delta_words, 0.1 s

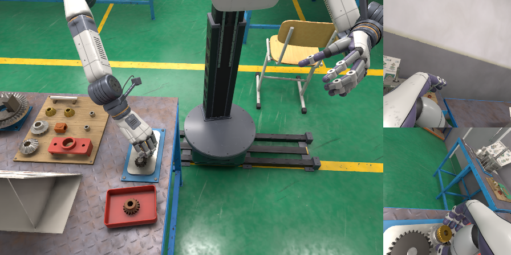R -153 709 495, -1 100 0, 80 1 -61, 37, tips 15 21 125, 21 73 125, 4 73 125, -12 73 121, -28 75 109. L 267 363 447, -87 44 -23, -6 36 93, 96, tips 15 12 123, 21 -106 124, 4 -106 125, -13 -107 122, -28 -104 102. Base. Camera 1547, 0 78 63, 100 0 0

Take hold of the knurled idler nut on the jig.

R up 1 near 1 ccw 22 open 1t500500500i500501500r500500500l500500500 L right 0 B500500500
